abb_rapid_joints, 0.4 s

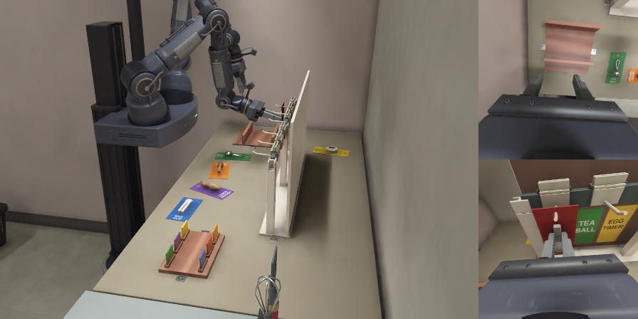R joints -42 68 -10 114 42 -68 -13, 533 15 178, 95 0 -30, 0 -100 0, 13. L joints 12 3 0 136 -37 26 16, 336 281 221, 26 0 -97, 0 -100 0, 59. Torso joints 567. Base. Camera 732 -1627 717, -20 90 -40, 98 21 0
T_ROB_R: MoveAbsJ [-41.9,67.8,-10.1,113.8,41.6,-68.4,-13.0], vmax, fine, tool0;
T_ROB_R: g_MoveTo 13.2;
T_ROB_L: MoveAbsJ [12.5,2.9,0.2,136.0,-36.8,26.4,16.1], vmax, fine, tool0;
T_ROB_L: g_MoveTo 59.4;
Set_torso [566.9];
Set_base [0.0,0.0,0.0];

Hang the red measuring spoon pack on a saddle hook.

T_ROB_R: MoveAbsJ [-41.7,67.6,-10.1,113.8,41.3,-68.2,-12.7], vmax, fine, tool0;
T_ROB_R: g_MoveTo 33.2;
